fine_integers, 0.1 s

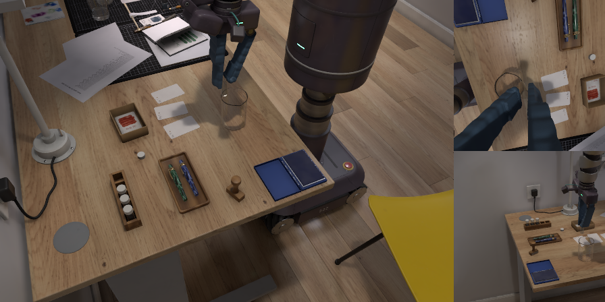R 474 166 164, 8 1 -100, 100 0 8, 15. Camera 755 815 724, -28 -59 -76, -91 41 1
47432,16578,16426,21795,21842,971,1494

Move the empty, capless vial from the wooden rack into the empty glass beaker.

45571,15942,16128,21894,21995,715,923
